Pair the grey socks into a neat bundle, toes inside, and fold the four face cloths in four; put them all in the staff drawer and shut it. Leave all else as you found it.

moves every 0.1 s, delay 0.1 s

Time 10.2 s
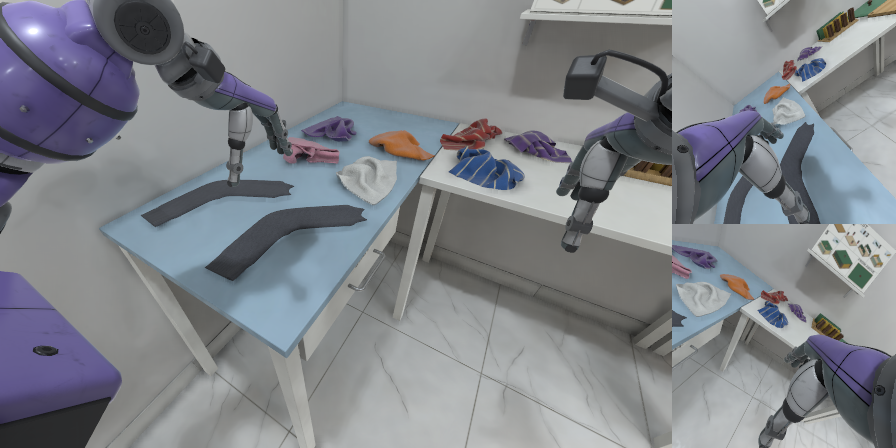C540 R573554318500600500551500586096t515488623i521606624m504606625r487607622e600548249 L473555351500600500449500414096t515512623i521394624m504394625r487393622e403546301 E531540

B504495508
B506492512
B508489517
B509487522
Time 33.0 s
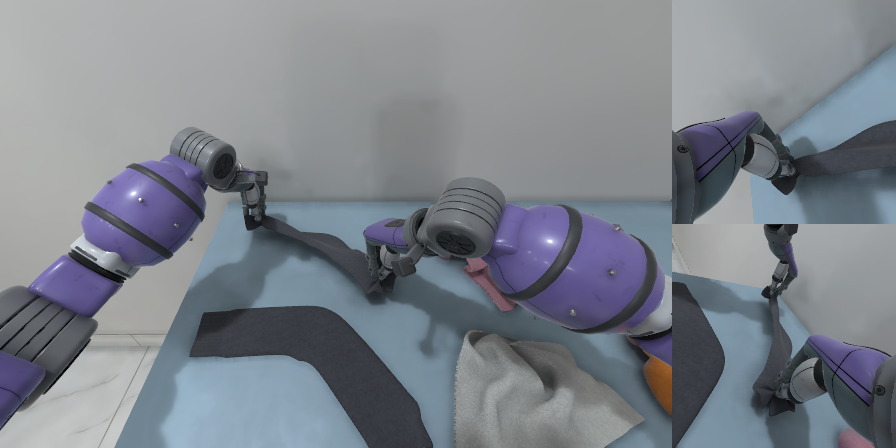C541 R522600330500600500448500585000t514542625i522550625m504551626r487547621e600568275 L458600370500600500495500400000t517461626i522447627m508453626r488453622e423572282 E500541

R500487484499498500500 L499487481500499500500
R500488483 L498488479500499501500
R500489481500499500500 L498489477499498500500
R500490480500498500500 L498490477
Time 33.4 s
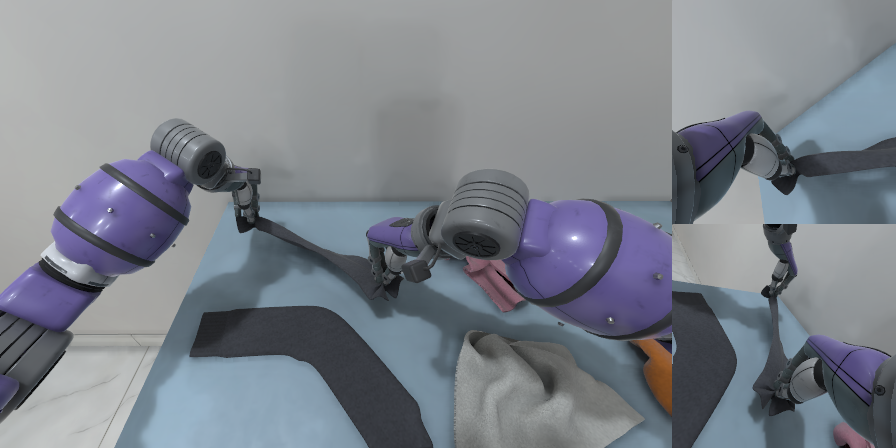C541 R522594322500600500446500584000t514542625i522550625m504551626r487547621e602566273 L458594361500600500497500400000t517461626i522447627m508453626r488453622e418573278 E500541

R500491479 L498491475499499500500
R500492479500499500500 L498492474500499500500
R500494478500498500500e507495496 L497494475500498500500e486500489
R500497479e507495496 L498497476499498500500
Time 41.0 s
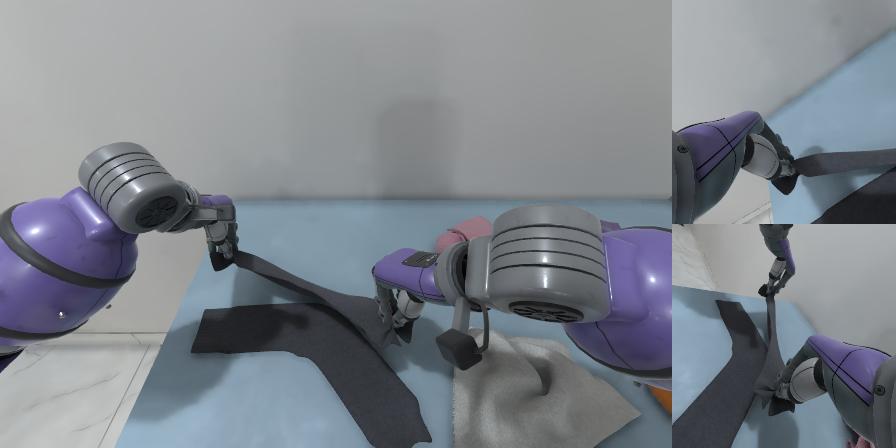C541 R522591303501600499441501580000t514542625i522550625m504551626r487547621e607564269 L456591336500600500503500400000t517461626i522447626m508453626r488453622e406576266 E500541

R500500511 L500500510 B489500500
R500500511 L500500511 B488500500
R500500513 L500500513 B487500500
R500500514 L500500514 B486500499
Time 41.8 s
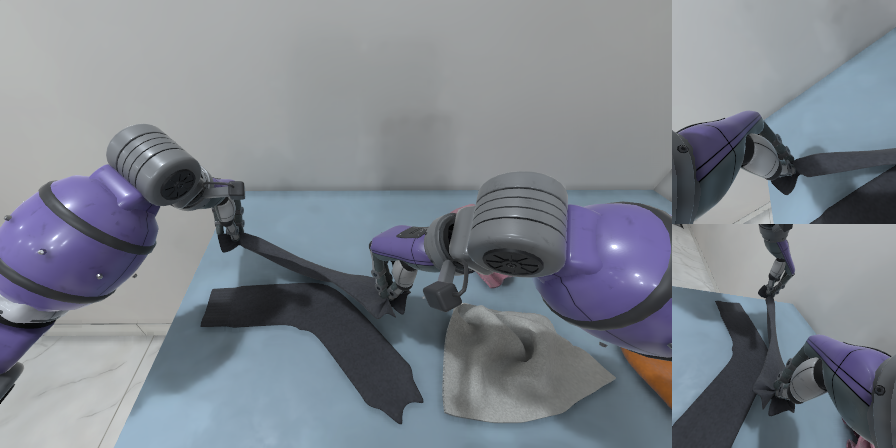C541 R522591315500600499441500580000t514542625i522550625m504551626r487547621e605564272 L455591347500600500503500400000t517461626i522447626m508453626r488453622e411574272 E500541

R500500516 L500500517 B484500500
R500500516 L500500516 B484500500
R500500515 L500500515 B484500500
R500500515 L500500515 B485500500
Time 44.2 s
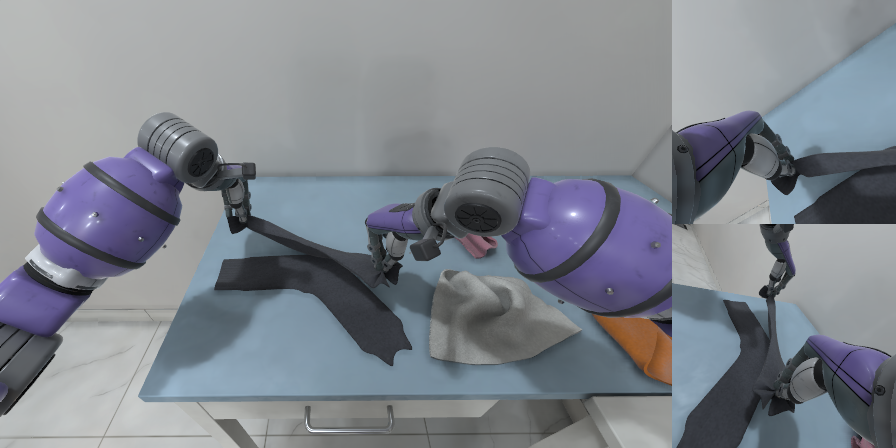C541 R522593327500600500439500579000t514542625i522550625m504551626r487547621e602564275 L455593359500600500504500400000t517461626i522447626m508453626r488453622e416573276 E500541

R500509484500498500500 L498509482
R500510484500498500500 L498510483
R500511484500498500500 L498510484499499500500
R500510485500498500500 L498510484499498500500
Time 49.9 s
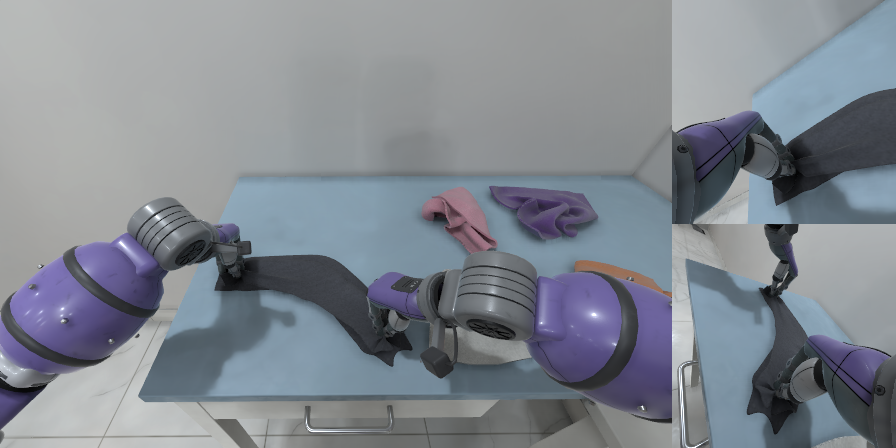C541 R522611309500600500435500576000t514542625i522549625m504551626r487547621e608572262 L453611340500600500510500401000t517461626i522447626m508453626r488453622e408583259 E500541

hold
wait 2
Rt505530485i497484492m500490495r500502501 Lt502465483i497520491m497509494r500499500
Rt503514493i498497497m500501498r499509501 Lt500482492i499505498m497498498r499492500
Rt501489500i500515501m500514500r499518501 Lt498507498i500487500m496482500r499480502
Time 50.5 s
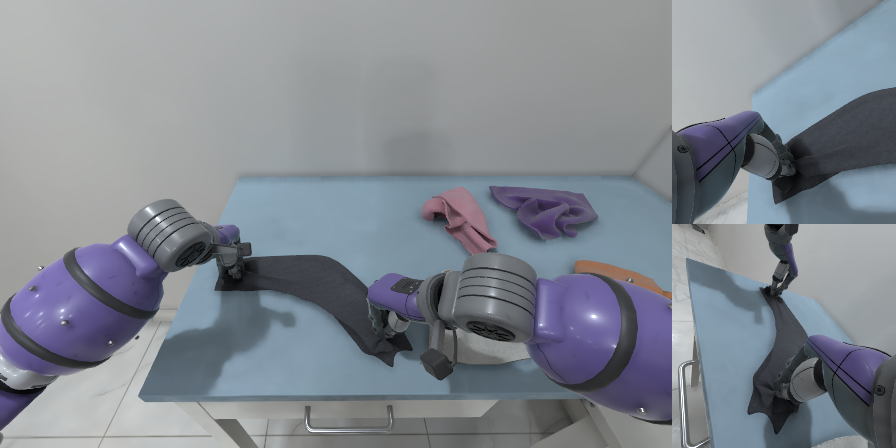C541 R522611309500600500435500576000t513543624i522550625m503551626r487549622e608572262 L453611340500600500510500401000t517461626i522446627m508452625r487451622e408583259 E500541

Rt501477501i500524501m501519500r500520500 Lt498520499i499481499m497475500r499472501
Rt502473501i499519500m501516500r501520500 Lt498524499i498482499m498477500r501481500
Rt501483500i499513499m500513500r501512499 Lt499516500i499488499r501491498
Rt500495499i499505499m500507500 Lt500505500m500496500
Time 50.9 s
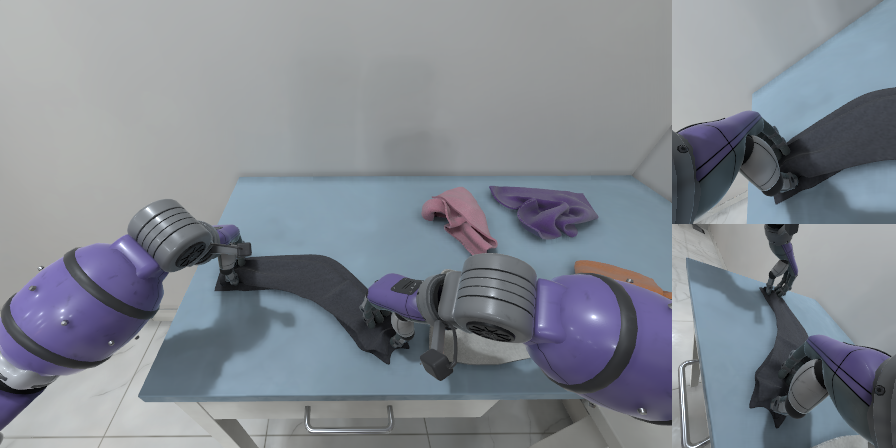C541 R522611309500600500435500576038t515519625i521572625m504571625r488573622e608572262 L453611340500600500510500401039t515481624i521427626m504426625r487426622e408583259 E500541

Ri500502500m500503500 Li500499500
hold
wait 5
R500496500 L500496500
R500491500 L499491500
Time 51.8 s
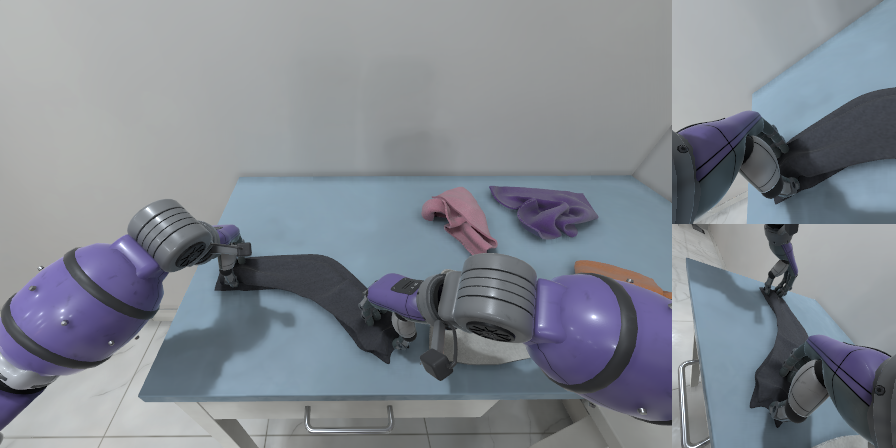C541 R522611309500600500435500576040t515519624i521574625m504574625r488575621e608572262 L453611339500600500510500401041t515481624i521426626m504425625r487425621e408583259 E500541

R501485501 L498485500
R502481501499500499500 L498481500e496490507
R503478500 L497477500499502500500
R504475500500501500500e504486506 L495475499499504500500
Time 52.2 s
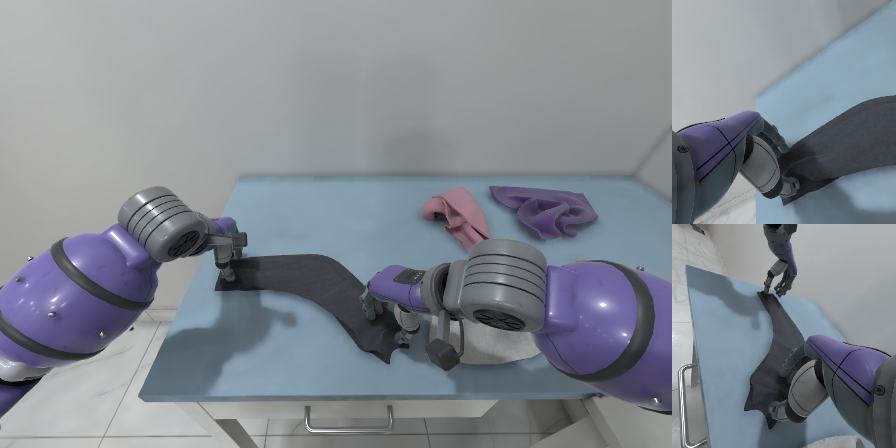C541 R523604309501600500435501576040t515519624i521575625m504574625r488575621e608568265 L452604339500600500510500401041t515481624i521426626m504425625r487425621e406580262 E500541

R508474500500503500500 L493474498500506500500
R512475500500503500500 L490475497500506500500
R515476500500503500500 L487476495500506500500
R517477500500503500500 L485477494500506500500
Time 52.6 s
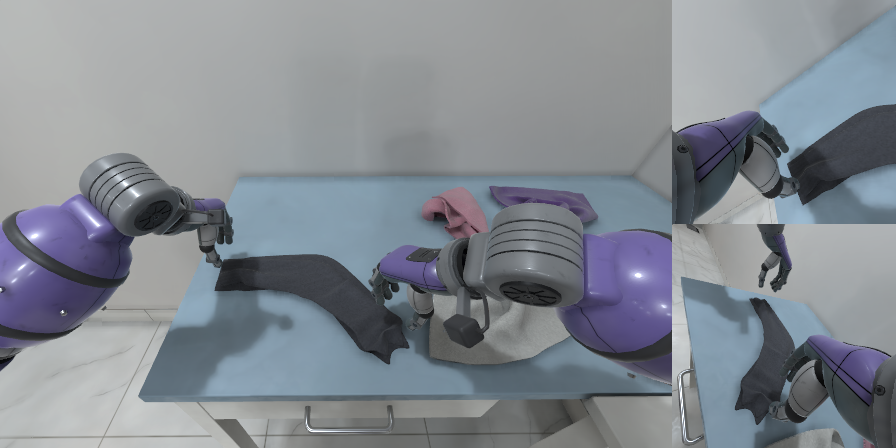C541 R527593309500600500437500578040t515519624i521575625m504574625r488575621e612562265 L449593338500600500502500400041t515481624i521426626m504425625r487425621e402574262 E500541

R517480500500502500500 L485480495500505500500
R517484500500502500500 L486484495500504500500
R514488500499502500500 L488488495500504500500
R510492500 L492492496
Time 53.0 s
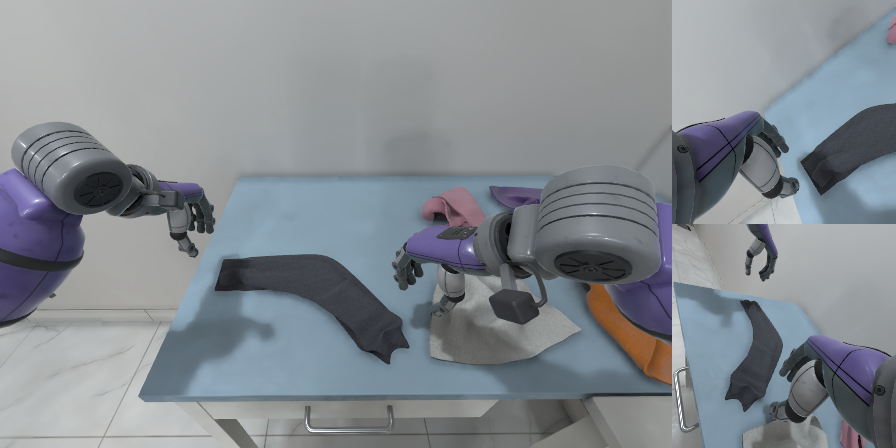C541 R534585309500600500440500580040t515519624i521575625m504574625r488575621e616556261 L443585336500600500494500400041t515481624i521426626m504425625r487425621e397570259 E500541

R505496501 L496496499499501500500
hold
R500500500 L500500500
hold
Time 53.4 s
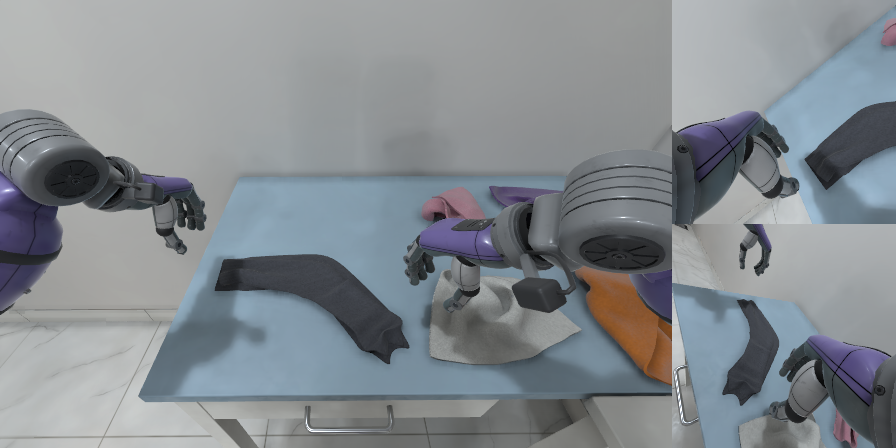C541 R536584309500600499441501581040t515519624i521575625m504574625r488575621e617555261 L441584335500600500493500400041t515481624i521426626m504425625r487425621e396569259 E500541

E500502
E500515
E500533
E500544
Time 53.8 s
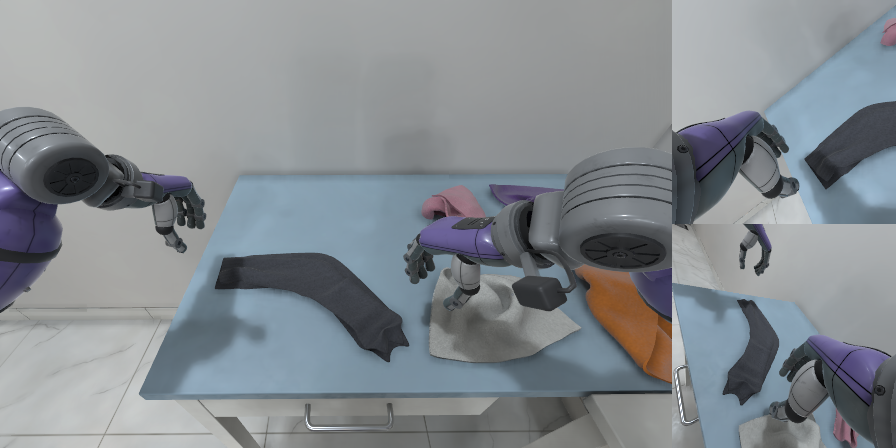C543 R536583309500600499441501581040t515519624i521575625m504574625r488575621e617555261 L441583335500600500493500400041t515481624i521426626m504425625r487425621e396568259 E500543

E500537
hold
hold
hold
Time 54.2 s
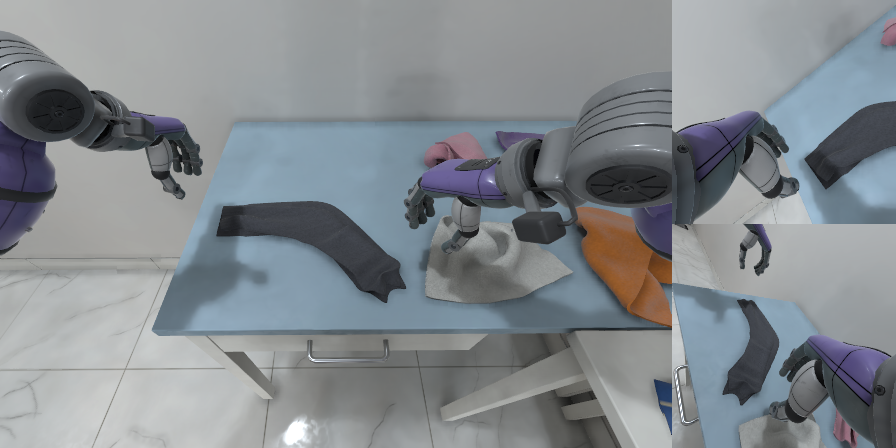C551 R536580311500600499441501581040t515519624i521575625m504574625r488575621e617552262 L441580337500600500493500400041t515481624i521426626m504425625r487425621e396565261 E500551

hold
hold
hold
R496503500t500498500i500502500m500502500r500502500
R492507499t500497500i500503500m500503500r500503500
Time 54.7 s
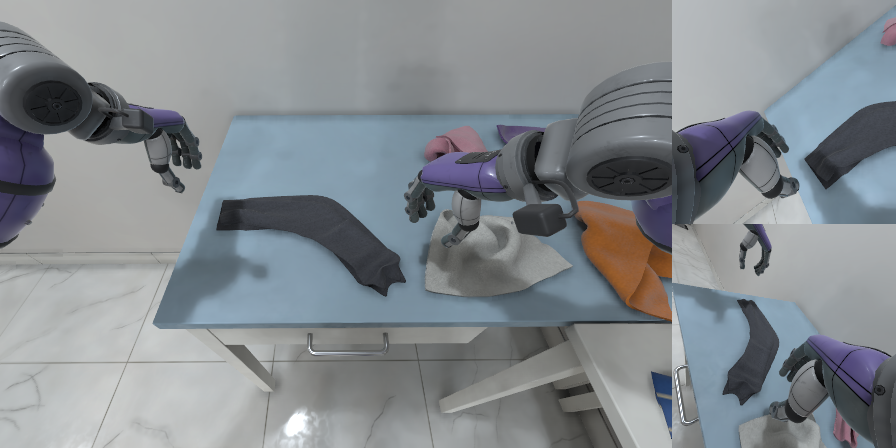C552 R536580311500600499441501581041t515519624i521575625m504574625r488575621e617552263 L441580337500600500493500400041t515481624i521426626m504425625r487425621e396565261 E500552

R487512498
R484516498501499500500
R482522497
R483525497501499500500
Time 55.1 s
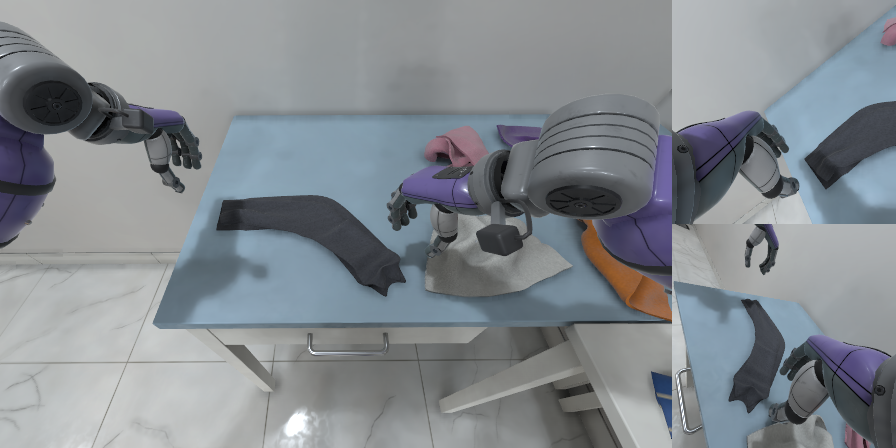C552 R529587310500600500440500580046t515516624i521577625m504577625r488578621e613558266 L441580337500600500493500400041t515481624i521426626m504425625r487425621e396565261 E500552

R487526498500499500500
R490527498500499500500
R493527498
R496524498e499508495
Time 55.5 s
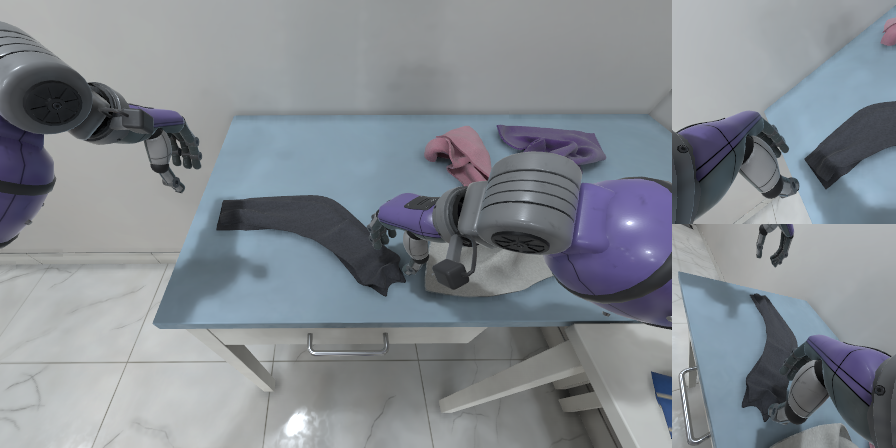C552 R525599309500600500439500579046t515516624i521577625m504577625r488578621e609565265 L441580337500600500493500400041t515481624i521426626m504425625r487425621e396565261 E500552

R497518499
R499513500
hold
R500502499
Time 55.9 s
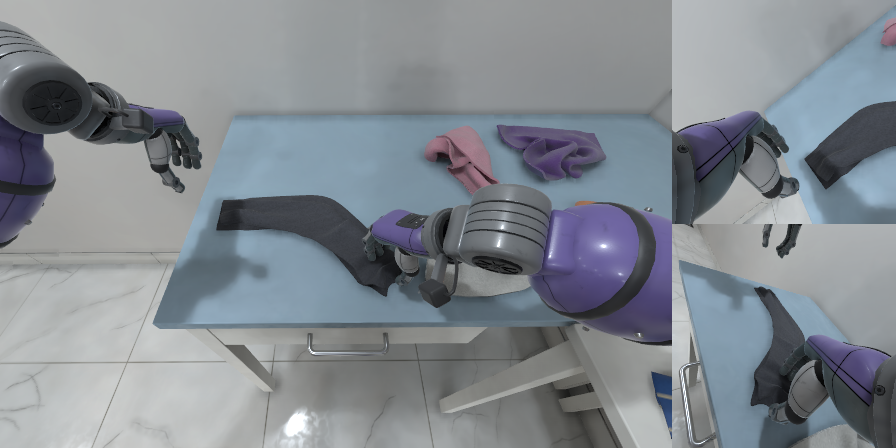C552 R524605309500600500439500579046t515516624i521577625m504577625r488578621e609566264 L441580337500600500493500400041t515481624i521426626m504425625r487425621e396565261 E500552

hold
R500500500
hold
R500502500
R500505500
R500506500
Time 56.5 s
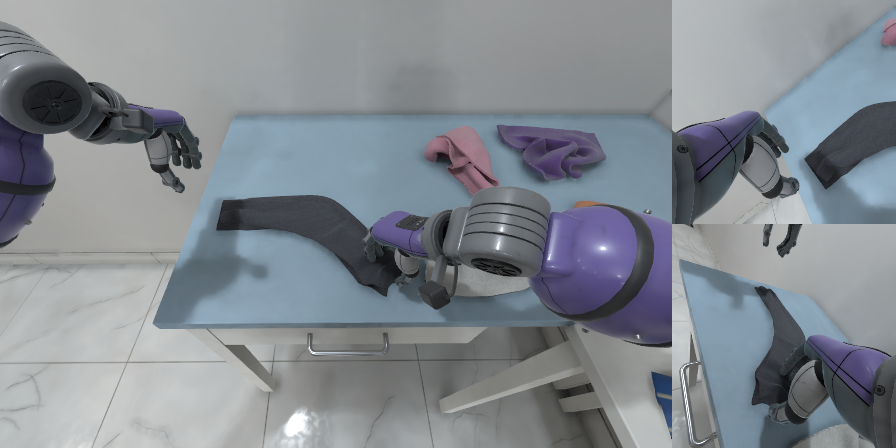C552 R524605309500600500439500579046t515516624i521577625m504577625r488578621e609567263 L441580337500600500493500400041t515481624i521426626m504425625r487425621e396565261 E500552

R500506500
R500506500
R500506500
R500506500
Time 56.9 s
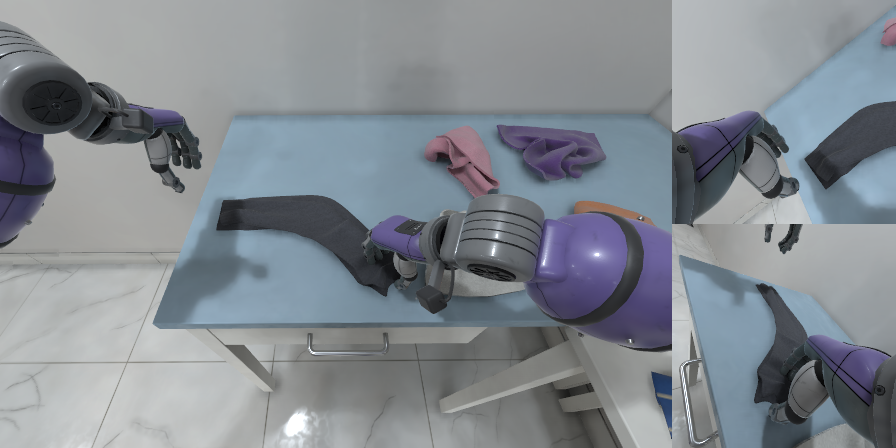C552 R524608309500600500439500579046t515516624i521577625m504577625r488578621e609568263 L441580337500600500493500400041t515481624i521426626m504425625r487425621e396565261 E500552

R500506500
R500500500
hold
R500500500
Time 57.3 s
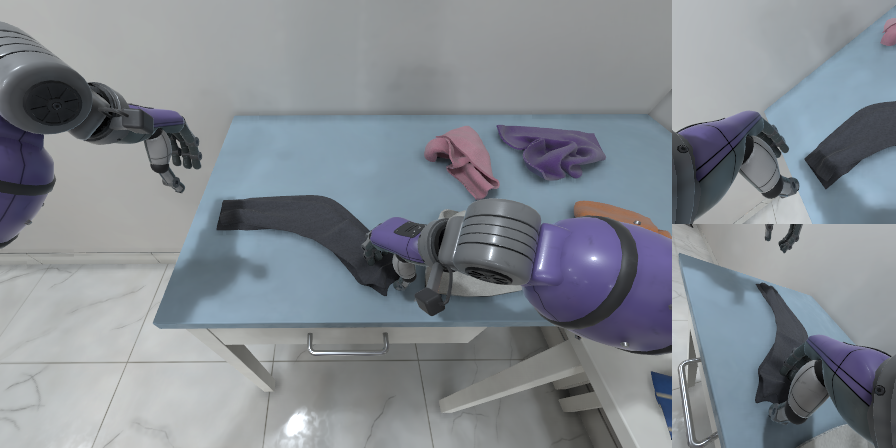C552 R524608309500600501439499579046t515516624i521577625m504577625r488578621e609568263 L441580337500600500493500400041t515481624i521426626m504425625r487425621e396565261 E500552

Rm500501500
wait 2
Rt500504500i500497500m500497500r500497500
Rt500505500i500495500m500496500r500496500
Rm500496500r500496500
Rt500504500i500495500m500496500r500496500
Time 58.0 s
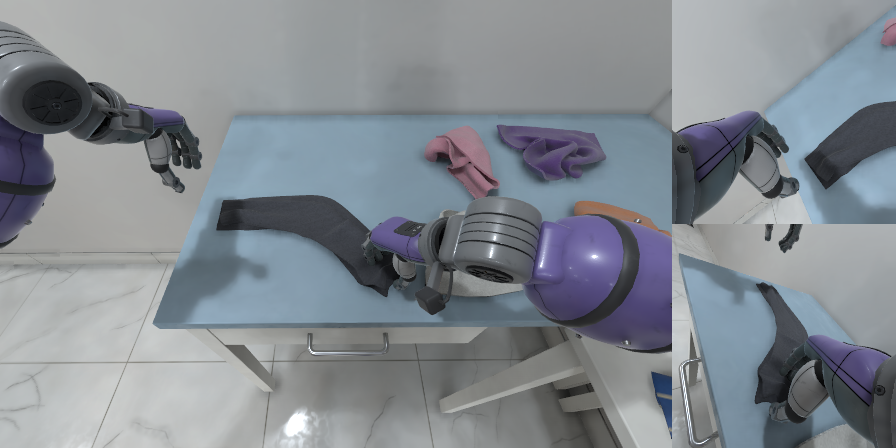C552 R524608309500600500439500579039t515520624i521574625m504574625r488575621e609568263 L441580337500600500493500400041t515481624i521426626m504425625r487425621e396565261 E500552

Rt500503500i500495500m500496500r500496500
Rt500503500i500495500m500496500r500496500
Rt500503500i500495500m500496500r500496500
Rt500503500i500495500m500496500r500496500
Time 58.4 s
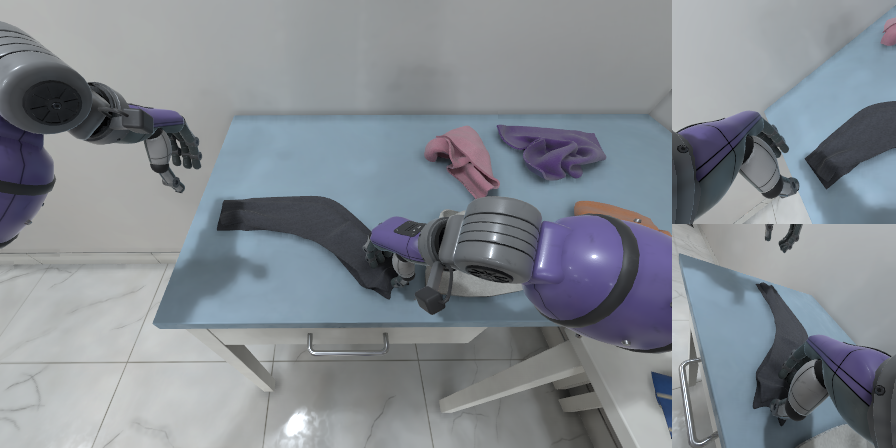C552 R524608309500600500439500579031t515523624i521569625m504569625r488570621e609568263 L441580337500600500493500400041t515481624i521426626m504425625r487425621e396565261 E500552

Rt500504500i500495500m500496500r500496500
Rt500504500i500495500m500496500r500496500
R500501500t500504500i500494500m500496501r500496500
R500502500t500504500i500494500m500496501r500496500
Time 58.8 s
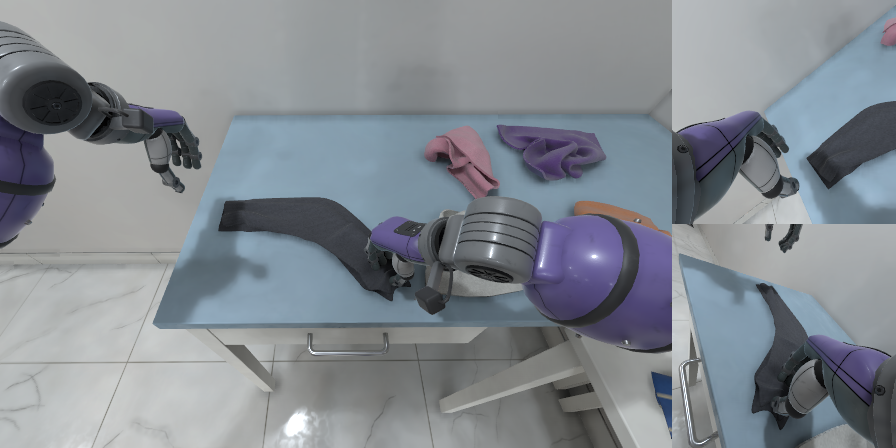C552 R524608309500600500439500579021t515527624i521563626m504564625r488565621e609568263 L441580337500600500493500400041t515481624i521426626m504425625r487425621e396565261 E500552

R500503500t500504500i500494499m500496500r500496500
Rt500504500i500494500m500495500r500496500
R501503499t500504500i500494500m500495500r500496500
R501503499t500504500i500495500m500496500r500496500
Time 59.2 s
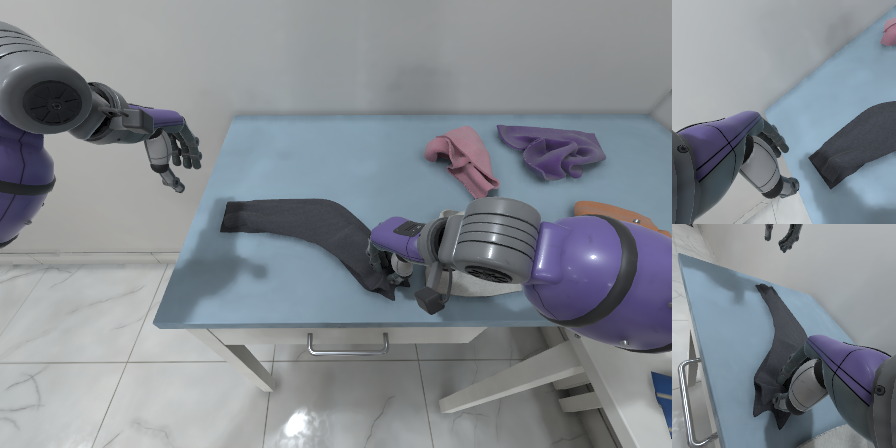C552 R524608309500600501439500579011t515532624i521557626m504558625r488560621e609568263 L441580337500600500493500400041t515481624i521426626m504425625r487425621e396565261 E500552

R501504499t500504500i500493499m500495500r500496500
Rt500505500i500494499m500495500r500496500
Rt500505500i500494499r500496500
Rt500507500m500495500r500496500
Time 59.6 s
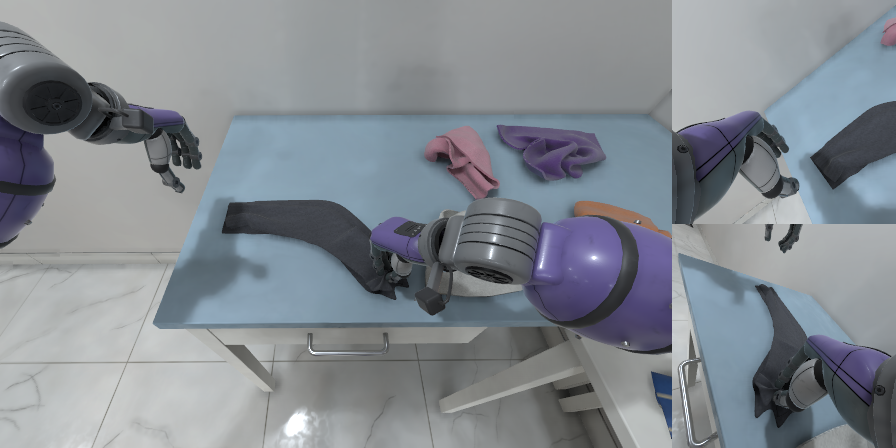C552 R524608309500600501439499579003t515534625i521551626m504553625r488555621e609568262 L441580337500600500493500400041t515481624i521426626m504425625r487425621e396565261 E500552

Rt500504499i500499500m500495500r500496500
Rt500503499m500495500r500495500
Rt500513496i499493497m500498498r500495500
R500503499t502526491i499486495m501495497
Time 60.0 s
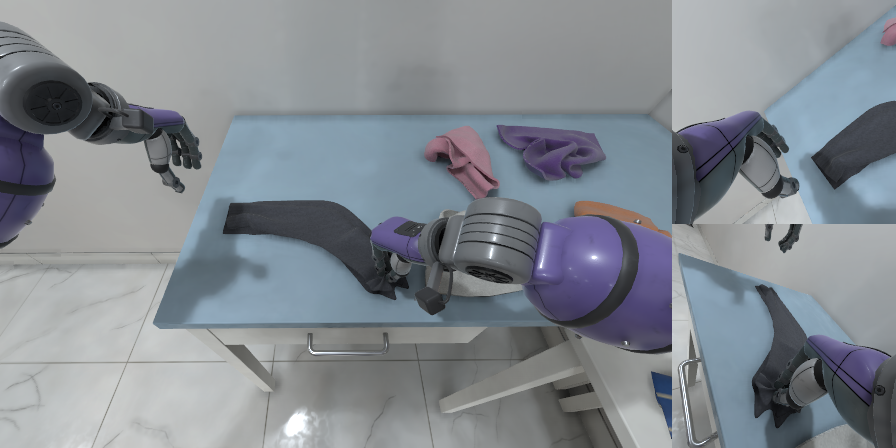C552 R524608309500600501439499579001t515534626i521550626m504549626r488549622e609568263 L441580337500600500493500400041t515481624i521426626m504425625r487425621e396565261 E500552

Rt504537484i498480491m501492495
Rt504537482i497480490
R500503500
Ri497480490
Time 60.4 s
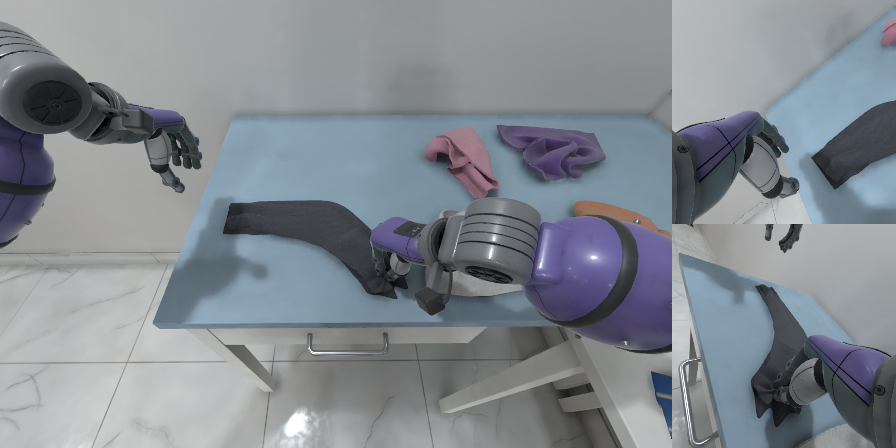C552 R524608309500600500439500579000t514537625i522550625m504550625r488547621e609568263 L441580337500600500493500400041t515481624i521426626m504425625r487425621e396565261 E500552

R501504500
hold
R501503500
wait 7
R500501501
R500499501
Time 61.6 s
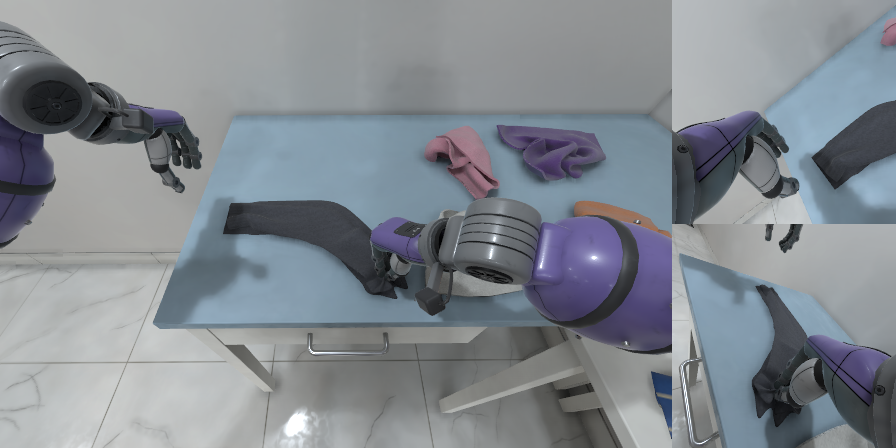C552 R524608309500600500439500579000t514538625i521550626m504550625r488547621e609568263 L441580337500600500493500400041t515481624i521426626m504425625r487425621e396565261 E500552

R500495502
R499491502
R497488503
R496487504
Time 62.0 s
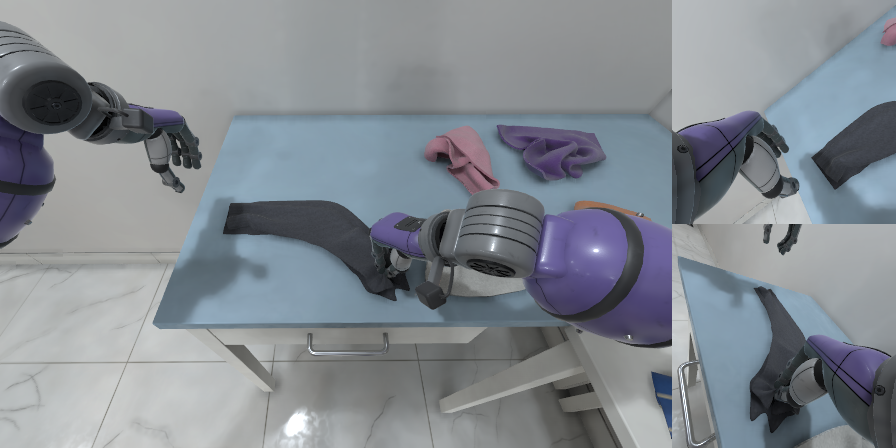C552 R523605310500600500439500579000t514538625i521550626m504550625r488547621e608567264 L441580337500600500493500400041t515481624i521426626m504425625r487425621e396565261 E500552

R496487506
R496488506
R495489507
R494489507
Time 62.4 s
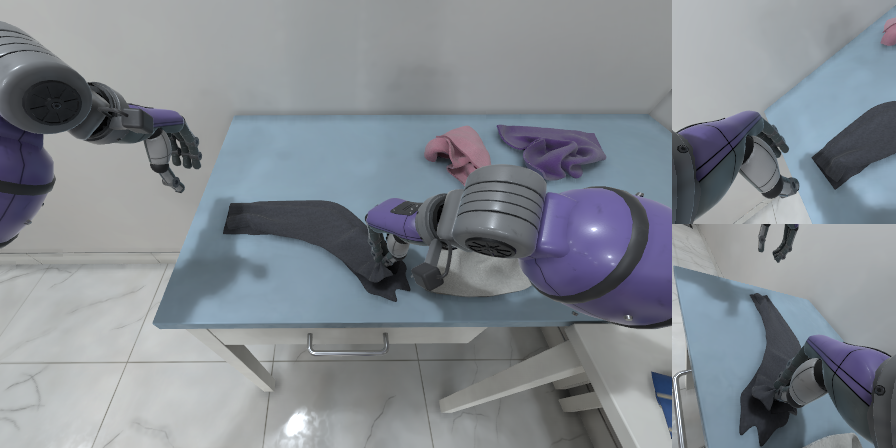C552 R521600312500600500439500579000t514538625i521550626m504550625r488547621e606566268 L441580337500600500493500400041t515481624i521426626m504425625r487425621e396565261 E500552

R494490508
R495492507
R496494505
R497496504
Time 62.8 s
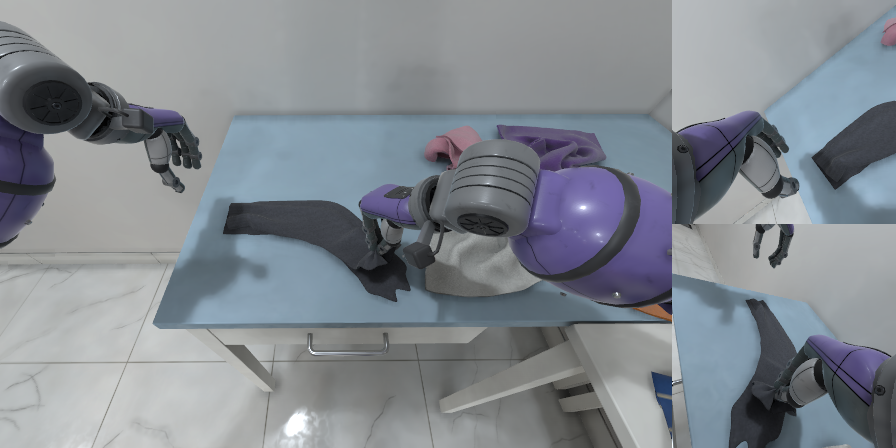C552 R519596315500600500439500579000t514538625i521550626m504550625r488547621e603566272 L441580337500600500493500400041t515481624i521426626m504425625r487425621e396565261 E500552

hold
hold
R500500500
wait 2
R498498502499500499500
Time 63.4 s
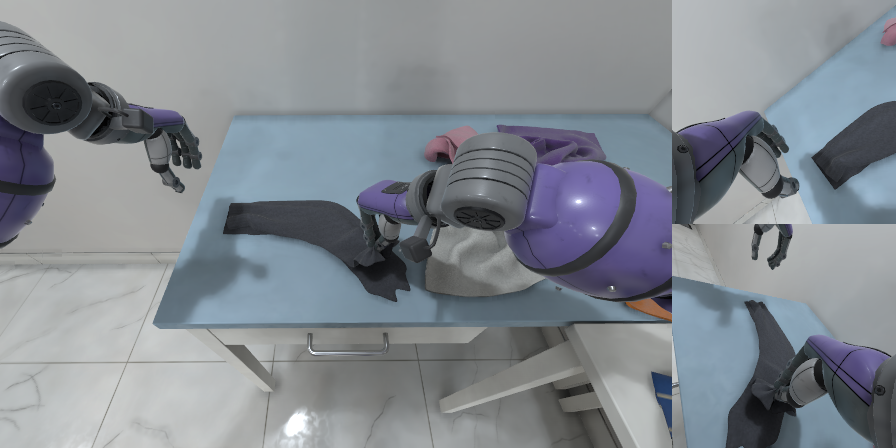C552 R519596316500600500439500579000t514538625i521550626m504550625r488547621e603566272 L441580337500600500493500400041t515481624i521426626m504425625r487425621e396565261 E500552

R495497505498500498500
R492496508496499498500
R490495510495499497500
R488495513494500496500
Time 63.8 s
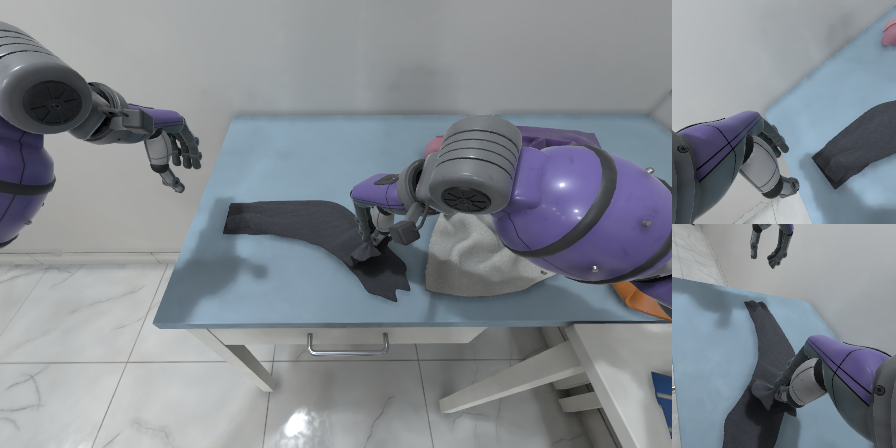C552 R516594319504600495439506579000t514538625i521550626m504550625r488547621e597565278 L441580337500600500493500400041t515481624i521426626m504425625r487425621e396565261 E500552

R487497515493500495500
R486500516493500494500
R485503516493500494500
R485505516494500495500
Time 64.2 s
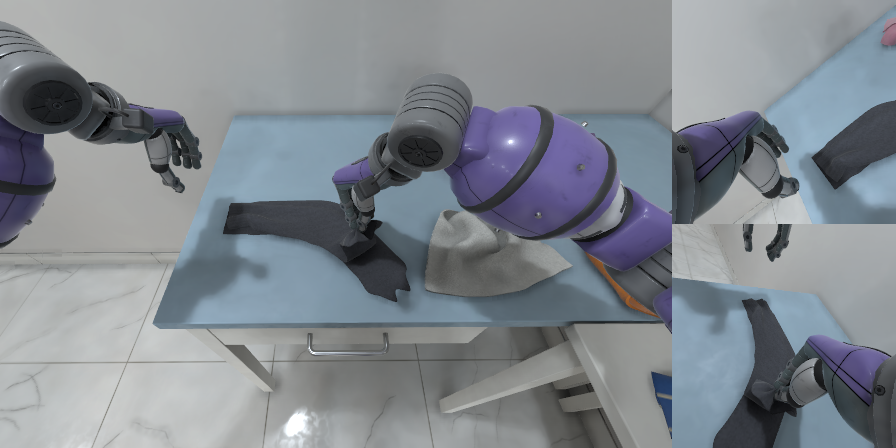C552 R510594325512598484440520577000t514538625i521550626m504550625r488547621e586563287 L441580337500600500493500400041t515481624i521426626m504425625r487425621e396565261 E500552

R486507515494500495500
R488508514494500495500
R488510514494500495500
R489512512495500496500
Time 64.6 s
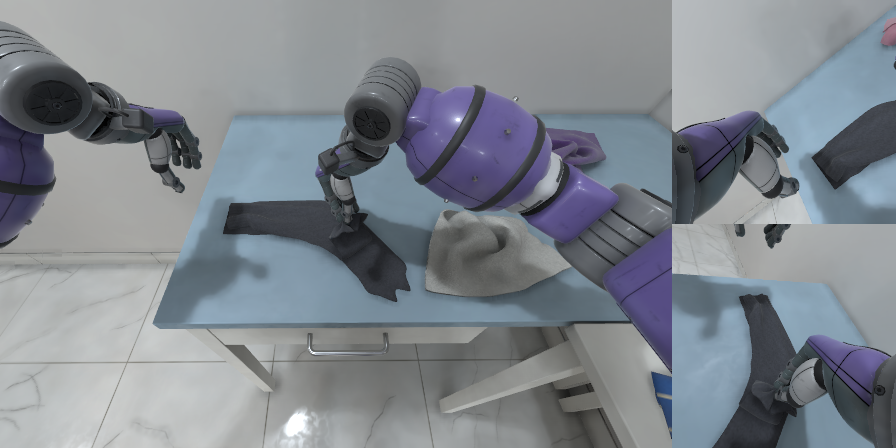C552 R505597331519595475442532575000t514538625i521550626m504550625r488547621e575561293 L441580337500600500493500400041t515481624i521426626m504425625r487425621e396565261 E500552

R490514511495500496500
R492514509496500497500
R494514507497500497500
R496511505498500498500
